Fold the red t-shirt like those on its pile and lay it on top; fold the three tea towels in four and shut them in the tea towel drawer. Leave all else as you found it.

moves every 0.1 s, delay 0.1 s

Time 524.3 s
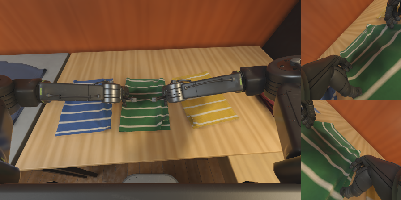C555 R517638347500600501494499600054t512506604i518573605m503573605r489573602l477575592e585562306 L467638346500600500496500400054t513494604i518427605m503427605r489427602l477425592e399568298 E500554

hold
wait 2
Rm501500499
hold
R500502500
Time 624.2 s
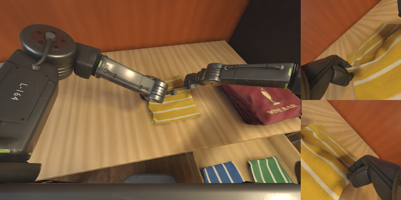C555 R548632360500600500468501595000t515540601i518551606m503548605r489542603l477543592e604553292 L498631342500600500535500406000t514455599i518445606m503460601r490456602l477454592e441549313 E500554

R499483499r500499500 L499483499e503483498
R499486499 L499487499i498531486e502487498
R499490499t504530479 L499490499t505474481
hold
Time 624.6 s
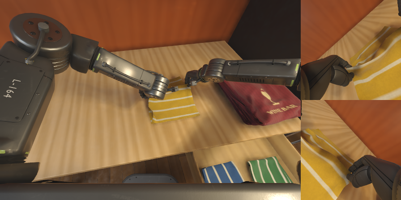C555 R548627360501600499468501595000t514540601i518551606m503547605r489541603l477543592e605550292 L498627342499600499535499406000t514455599i518445606m503461601r490457602l477456592e442544313 E500554

R499497500i498471486
hold
Rl500499500 Lt505474480m501502499r500501500l500501500
Rt505531478m501488494r500499500
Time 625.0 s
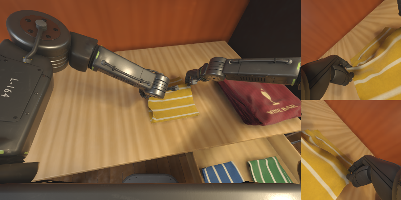C555 R548626361500600499468501595000t515540601i518551607m503547605r489541603l477543592e605550291 L498626342499600499535499406000t514454599i519445607m504461601r490457602l477456592e442543313 E500554

hold
Ri498470485 Lm500502499
Rm503488494
Rt504530477l500499500
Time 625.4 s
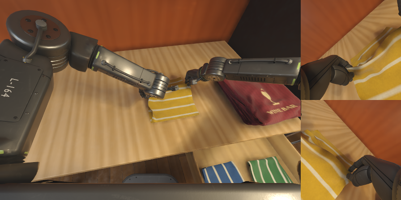C555 R548626361500600499468501595000t515541601i518552607m502545604r489540603l477542592e605550291 L498626342499600499535499406000t515454600i519445607m504462600r490458602l477457592e442543313 E500554

Ri498469485
hold
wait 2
R499498498 L499497499
R499495498 L499495499
